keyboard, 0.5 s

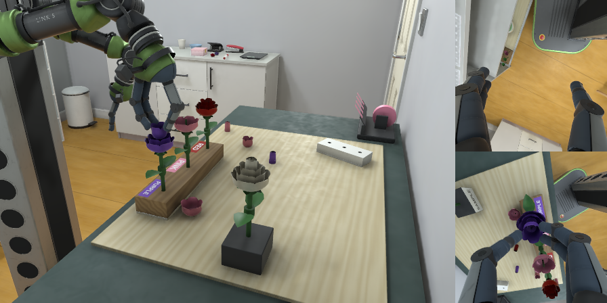R -138 255 690, 0 100 0, -86 0 51, 26, tips 0 -22 145, 12 21 146, -12 21 146. L -326 439 1172, 15 99 0, -99 15 1, 126, tips 0 75 145, 12 -74 147, -12 -74 147. Base. Camera 1308, 0 42 91, 100 0 0

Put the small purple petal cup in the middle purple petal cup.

R> a1 f7 x15
